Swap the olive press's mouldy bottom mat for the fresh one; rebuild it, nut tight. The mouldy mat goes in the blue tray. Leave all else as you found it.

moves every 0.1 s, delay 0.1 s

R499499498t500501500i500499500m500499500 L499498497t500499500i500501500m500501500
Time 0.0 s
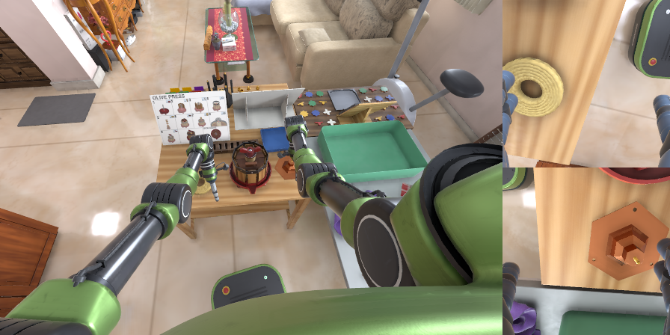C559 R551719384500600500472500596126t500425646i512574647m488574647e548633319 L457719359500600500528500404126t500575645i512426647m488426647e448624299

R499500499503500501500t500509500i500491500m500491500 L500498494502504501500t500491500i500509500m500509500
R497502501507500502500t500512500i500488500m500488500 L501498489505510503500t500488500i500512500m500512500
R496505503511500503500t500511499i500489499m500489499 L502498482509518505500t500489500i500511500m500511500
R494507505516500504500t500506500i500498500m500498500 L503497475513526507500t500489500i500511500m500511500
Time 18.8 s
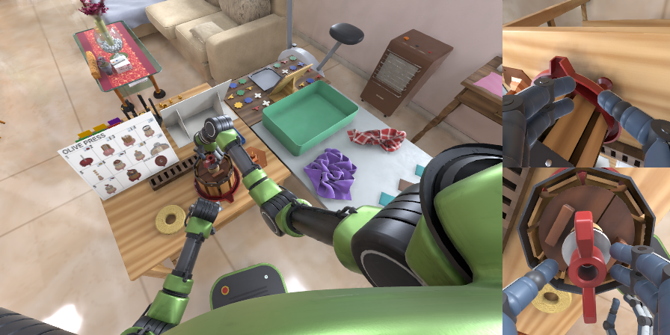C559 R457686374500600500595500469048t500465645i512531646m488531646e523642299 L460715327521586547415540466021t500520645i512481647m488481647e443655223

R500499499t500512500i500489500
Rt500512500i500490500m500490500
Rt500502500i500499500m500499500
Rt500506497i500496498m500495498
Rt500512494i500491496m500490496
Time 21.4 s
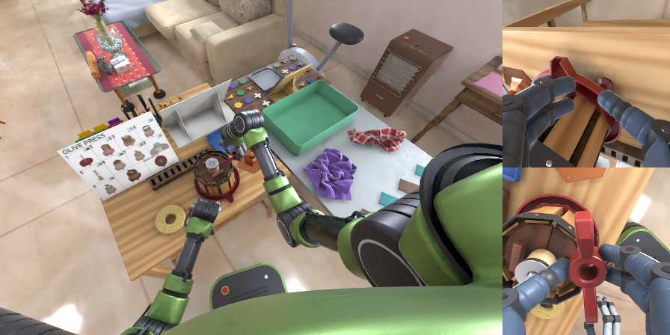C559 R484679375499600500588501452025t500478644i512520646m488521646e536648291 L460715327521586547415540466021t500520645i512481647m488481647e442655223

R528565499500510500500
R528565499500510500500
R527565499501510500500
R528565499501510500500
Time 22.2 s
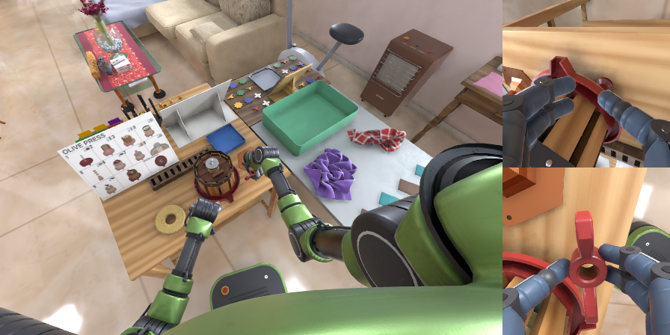C559 R503723375500600499574500433025t500478644i512520646m488521646e543652283 L460715327521586547415540466021t500520645i512481647m488481647e443655223

R506544499
R502534499
R501523499
R501513499
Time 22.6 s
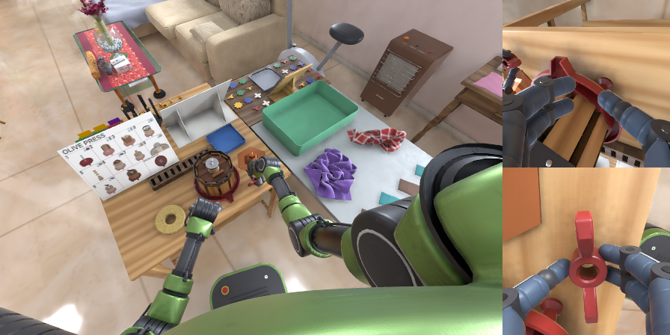C559 R506739375500600500572500430025t500478644i512520646m488521646e542651286 L460715327521586547415540466021t500520645i512481647m488481647e443655223

R500505499500501500500t500513496i500488496m500487496
hold
hold
R500498499
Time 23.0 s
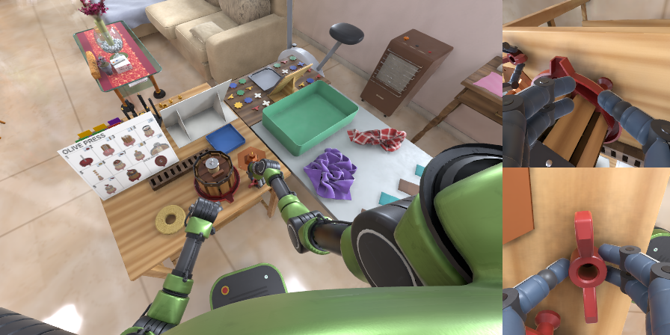C559 R506743375500600500571500430025t500478644i512520646m488521646e542650288 L460715327521586547415540466021t500520645i512481647m488481647e443655223

hold
hold
hold
R499499500
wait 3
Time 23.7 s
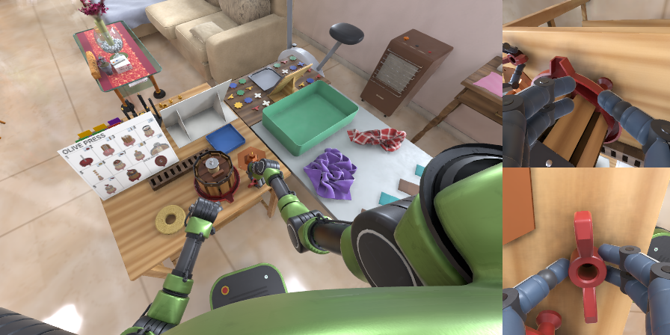C559 R506743375500600500571500430025t500478645i512519646m488521646e542650288 L460715327521586547415540466021t500520645i512481647m488481647e443655223

hold
R500499499t500507498i500494498m500493498
Rt500499500i500499500m500499500
Rt500499500i500502500m500502500
Rt500498500i500503500m500503500
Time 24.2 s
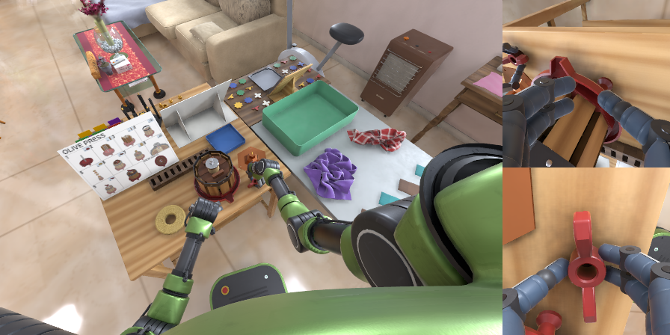C559 R506743375500600500571500430028t500476645i512520646m488521646e542650288 L460715327521586547415540466021t500520645i512481647m488481647e443655223

Rt500497500i500504500m500504500
Rt500494500i500507500m500506500
Rt500495500i500507500
Rm500504500
hold
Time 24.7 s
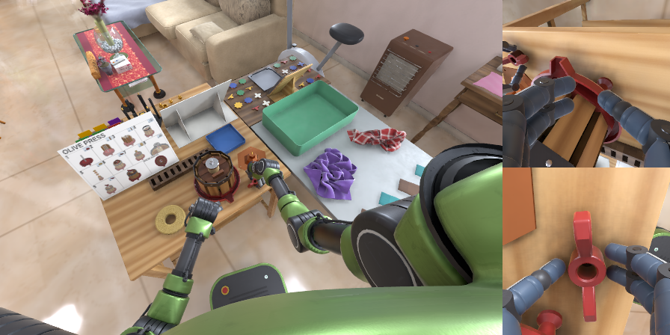C559 R506743375500600500571500430041t500470645i512528646m488528646e542650288 L460715327521586547415540466021t500520645i512481647m488481647e443655223

hold
R501495499
R501488499
R500477499
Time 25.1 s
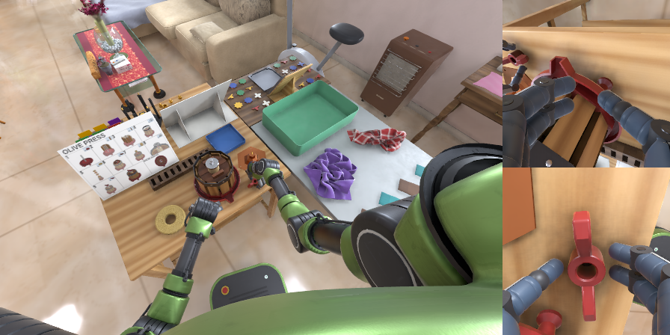C559 R506742375500600500571500430043t500469645i512529646m488529646e542650288 L460715327521586547415540466021t500520645i512481647m488481647e443655223

R500466499
R498456499500497500500t500491500i500509500m500509500
R496448498500494500500t500487500i500513500m500513500
R492441499500489500500i500511500
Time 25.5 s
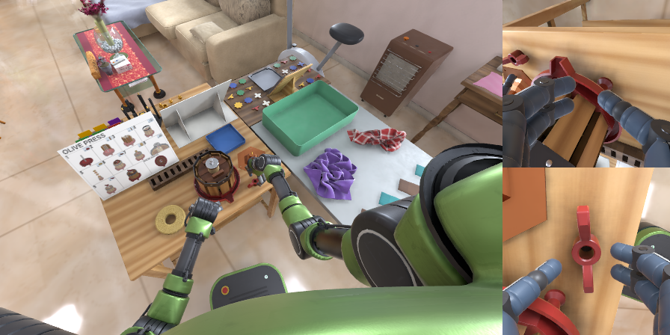C559 R506731375500600500572500431051t500465645i512533646m488533647e543652284 L460715327521586547415540466021t500520645i512481647m488481647e443655223

R489436498500484499500
R486432499500481499500
R485430499499479500500
R485430499499479500500
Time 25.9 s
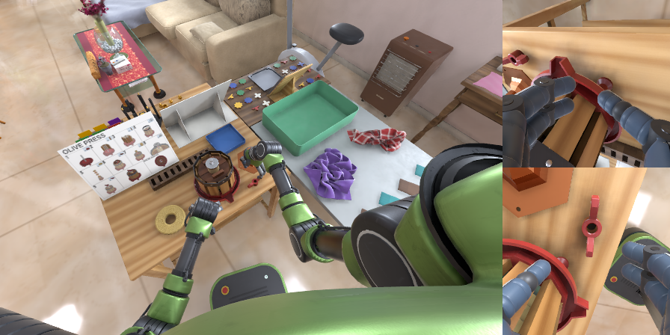C559 R502710375500600501583500445068t500457645i512542646m488542646e543652282 L460715327521586547415540466021t500520645i512481647m488481647e443655223

R485430499499478500500
R484432499500478500500
R481435498499477500500
R473443498499477500500
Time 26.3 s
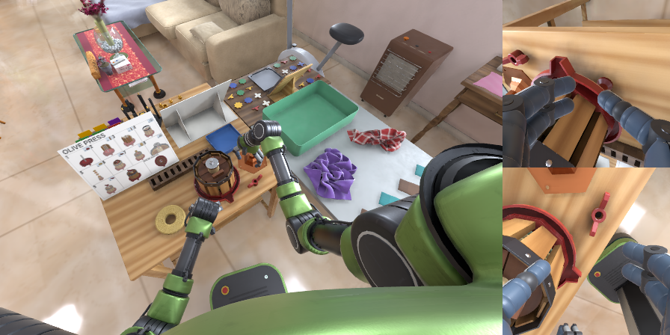C559 R497688375500600501594500467068t500457645i512542646m488542646e541650288 L460715327521586547415540466021t500520645i512481647m488481647e443655223

R461453498499477500500
R448468498499478500500
R438483498500478500500
R434501497500478500500
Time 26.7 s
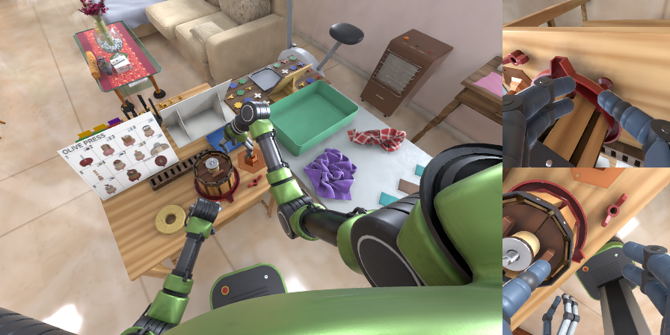C559 R481673375500600500600500495068t500457645i512542646m488542646e533645299 L460715327521586547415540466021t500520645i512481647m488481647e443655223

R436516497500478500500
R443527497500479501500
R453532497500482501500
R467527497500487501500
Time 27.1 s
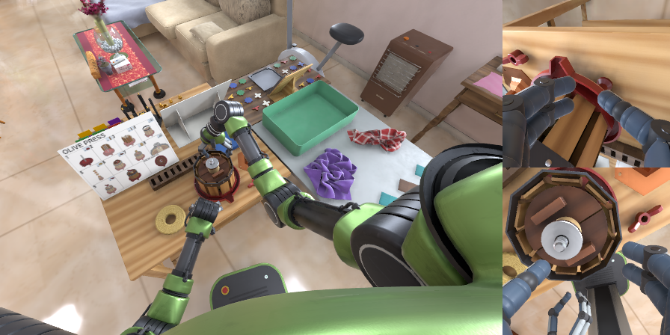C559 R464679374501600500599499517068t500457645i512542646m488542646e525640304 L460715327521586547415540466021t500520645i512481647m488481647e443655223

R482517498
hold
hold
hold
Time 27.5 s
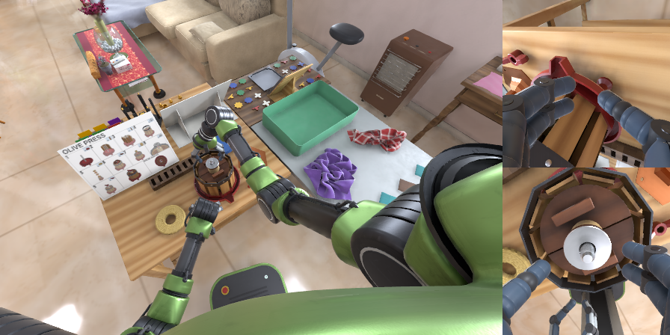C559 R457684374500600500597500525068t500457645i512542646m488542646e521637306 L460715327521586547415540466021t500520645i512481647m488481647e443655223

hold
hold
R501512500500499500500
R501524500
R501533500
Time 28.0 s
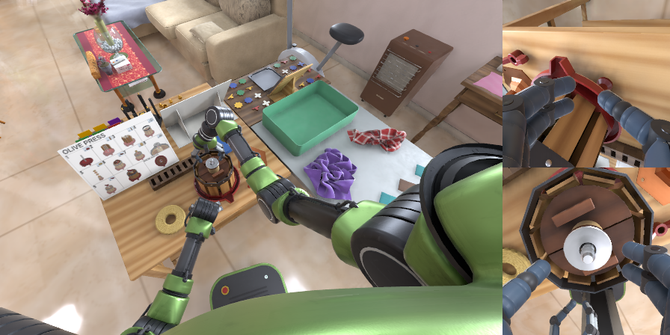C559 R457686374500600500597500526068t500457645i512542646m488542646e521637306 L460715327521586547415540466021t500520645i512481647m488481647e443655223

R501533499
R501528499
R501521499t500505500i500496500m500496500
R501513499t500512500i500488500m500488500
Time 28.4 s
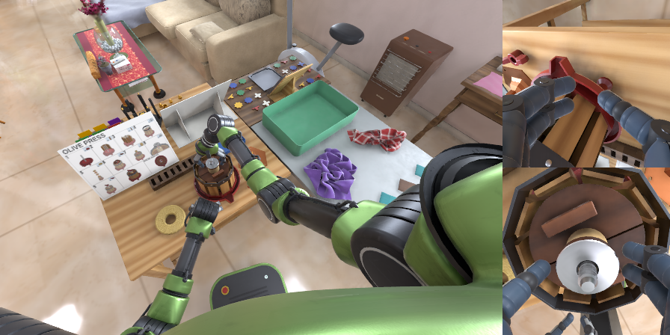C559 R457696374501600499596500526068t500457645i512542646m488542646e521637306 L460715327521586547415540466021t500520645i512481647m488481647e443655223

Rt500512500i500488500m500488500
R501502499t500512500i500488500m500488500
Rt500503500i500498500m500498500
Rt500509498i500494499m500494499
